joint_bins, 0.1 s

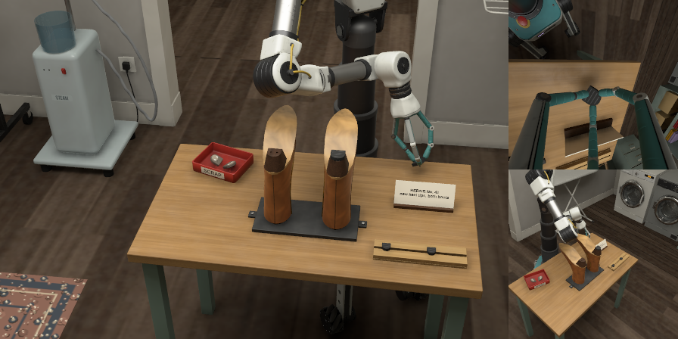R joints 45 34 -112 124 9 -76 82, 335 15 51, 33 17 -93, 82 43 37, 25, tips 0 -17 198, 17 9 198, -18 10 199. Torso joints 468. Base. Camera 1676 -1037 1244, -75 30 -59, 40 92 -4

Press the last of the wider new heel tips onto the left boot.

129 128 128 131 129 126 128 49 128 128 128 128 128 128 128 128 128 128 128 128 128
